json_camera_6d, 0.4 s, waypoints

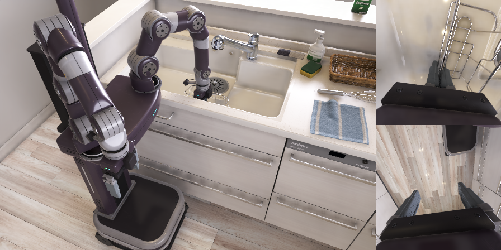R -180 154 890, 4 71 71, 38 -66 65, 94. L 78 -99 1620, 5 70 71, 56 -61 57, 7. Base. Camera 1781, -4 -71 -71
{"right": {"position": [-0.180, 0.154, 0.890], "rotation": [-0.925, -0.242, 0.293, 0.378, -0.663, 0.646], "gripper": 0.094}, "left": {"position": [0.078, -0.099, 1.620], "rotation": [-0.830, -0.367, 0.420, 0.556, -0.608, 0.567], "gripper": 0.007}, "base": [0.000, 0.000, 0.000]}

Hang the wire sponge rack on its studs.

{"right": {"position": [-0.180, 0.154, 0.890], "rotation": [-0.925, -0.242, 0.293, 0.378, -0.664, 0.645], "gripper": 0.094}, "left": {"position": [0.066, -0.149, 1.589], "rotation": [-0.839, -0.343, 0.423, 0.538, -0.648, 0.540], "gripper": 0.000}, "base": [0.000, 0.000, 0.000]}
